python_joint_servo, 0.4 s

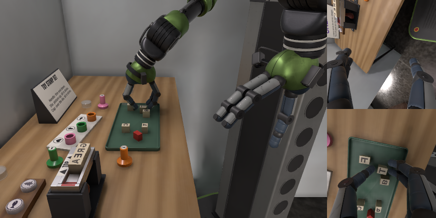R joints -31 -32 100 -38 -49 -126, 252 -192 33, -8 -16 -98, -99 11 6, 29, tips 0 -23 145, 12 22 147, -12 23 146. L joints 1 -52 129 0 -87 -1, 188 221 157, 51 0 -86, -86 0 -51, 126, tips 0 75 145, 12 -74 147, -12 -74 147. Torso joints 814. Base. Camera 476 485 370, -36 -82 -44, -92 39 2
right.servo_j([-0.543, -0.551, 1.749, -0.662, -0.857, -2.200])
right.gripper.move(0.029)
right.move_thumb(0.000, -0.023, 0.145)
right.move_index(0.012, 0.022, 0.147)
right.move_middle(-0.012, 0.023, 0.146)
left.servo_j([0.015, -0.905, 2.260, -0.003, -1.514, -0.017])
left.gripper.move(0.126)
left.move_thumb(0.000, 0.075, 0.145)
left.move_index(0.012, -0.074, 0.147)
left.move_middle(-0.012, -0.074, 0.147)
torso.move(0.814)
base.move(0.000, 0.000, 0.000)

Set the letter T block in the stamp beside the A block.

right.gripper.move(0.016)
right.move_thumb(0.000, -0.016, 0.145)
right.move_index(0.012, 0.015, 0.147)
right.move_middle(-0.012, 0.017, 0.146)
